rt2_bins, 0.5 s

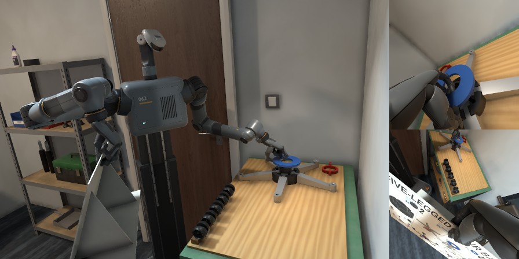R 481 -291 1234, -11 -49 -87, 18 85 -50, 0, tips 17 40 123, 24 53 124, 6 53 124, -14 43 56. L 255 555 934, 0 1 -100, -41 -91 -1, 17, tips 16 -23 108, 26 -68 110, 6 -45 63, -14 -43 56. Base. Camera 1372 -295 1545, -90 33 -28, 37 92 -10

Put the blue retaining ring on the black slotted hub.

0 128 128 128 128 128 128 255 128 128 128 128 128 128 128 128 128 128 128 128 121 131 126 128 128 131 249 128 128 128 128 128 128 128 128 128 128 128 128 128 128 128
